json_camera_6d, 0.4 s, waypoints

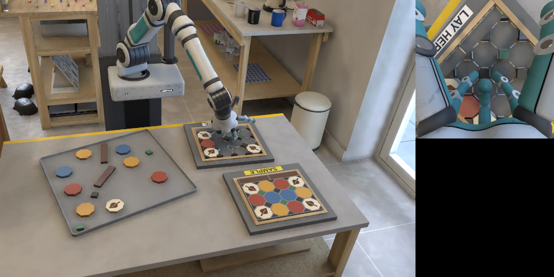R 80 -18 1633, 15 49 86, 8 86 -50, 91, tips 0 -119 127, 111 -36 130, 13 18 149, 12 -17 93, -21 -7 150. Base. Camera 969, 6 -81 -58
{"arm": {"position": [0.080, -0.018, 1.633], "rotation": [0.985, -0.146, -0.094, 0.080, 0.860, -0.504], "gripper": 0.091, "thumb": [0.000, -0.119, 0.127], "index": [0.111, -0.036, 0.130], "middle": [0.013, 0.018, 0.149], "ring": [0.012, -0.017, 0.093], "little": [-0.021, -0.007, 0.150]}, "base": [0.000, 0.000, 0.000]}

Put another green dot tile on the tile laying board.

{"arm": {"position": [0.081, -0.024, 1.629], "rotation": [0.984, -0.152, -0.092, 0.084, 0.855, -0.511], "gripper": 0.092, "thumb": [0.000, -0.118, 0.127], "index": [0.112, -0.036, 0.129], "middle": [0.012, 0.017, 0.148], "ring": [0.012, -0.017, 0.093], "little": [-0.022, -0.007, 0.149]}, "base": [0.000, 0.001, 0.000]}
